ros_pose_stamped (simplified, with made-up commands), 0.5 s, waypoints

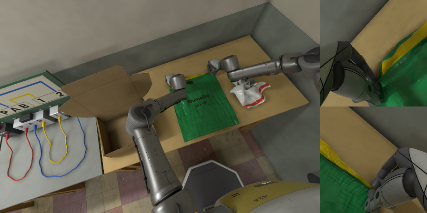R 789 -231 823, 1 0 -100, 100 6 1, 0, tips 19 46 122, 19 61 124, 7 47 77, -11 43 69. L 787 65 825, 2 15 -99, -100 4 -1, 0, tips 19 -46 123, 19 -61 124, 7 -47 80, -10 -43 71. Base. Camera 249 205 1693, 43 -2 -90, -30 -95 -12
right_pose: {position: {x: 0.7895, y: -0.2308, z: 0.8235}, orientation: {x: 0.686, y: 0.727, z: 0.004, w: 0.004}}
right_gripper: {position: 0.0000}
right_thumb: {thumb_x: 0.0189, thumb_y: 0.0459, thumb_z: 0.1223}
right_index: {index_x: 0.0193, index_y: 0.0608, index_z: 0.1236}
right_middle: {middle_x: 0.0072, middle_y: 0.0468, middle_z: 0.0775}
right_ring: {ring_x: -0.0111, ring_y: 0.0434, ring_z: 0.0689}
left_pose: {position: {x: 0.7871, y: 0.0646, z: 0.8246}, orientation: {x: -0.690, y: 0.719, z: 0.048, w: 0.061}}
left_gripper: {position: 0.0000}
left_thumb: {thumb_x: 0.0189, thumb_y: -0.0463, thumb_z: 0.1225}
left_index: {index_x: 0.0192, index_y: -0.0612, index_z: 0.1237}
left_middle: {middle_x: 0.0071, middle_y: -0.0468, middle_z: 0.0796}
left_ring: {ring_x: -0.0104, ring_y: -0.0434, ring_z: 0.0710}
base: {forward: 0.0000, left: 0.0000, turn_left: 0.000}

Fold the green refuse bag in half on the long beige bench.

right_pose: {position: {x: 0.7883, y: -0.2308, z: 0.8207}, orientation: {x: 0.686, y: 0.728, z: 0.003, w: 0.004}}
right_gripper: {position: 0.0003}
right_thumb: {thumb_x: 0.0233, thumb_y: 0.0776, thumb_z: 0.1031}
right_index: {index_x: 0.0260, index_y: 0.0309, index_z: 0.1023}
right_middle: {middle_x: 0.0073, middle_y: 0.0468, middle_z: 0.0713}
right_ring: {ring_x: -0.0111, ring_y: 0.0444, ring_z: 0.0631}
left_pose: {position: {x: 0.7855, y: 0.0653, z: 0.8198}, orientation: {x: -0.690, y: 0.719, z: 0.050, w: 0.060}}
left_thumb: {thumb_x: 0.0232, thumb_y: -0.0773, thumb_z: 0.1033}
left_index: {index_x: 0.0254, index_y: -0.0327, index_z: 0.1035}
left_middle: {middle_x: 0.0071, middle_y: -0.0469, middle_z: 0.0728}
left_ring: {ring_x: -0.0104, ring_y: -0.0435, ring_z: 0.0654}
base: {forward: -0.0001, left: 0.0000, turn_left: 0.000}
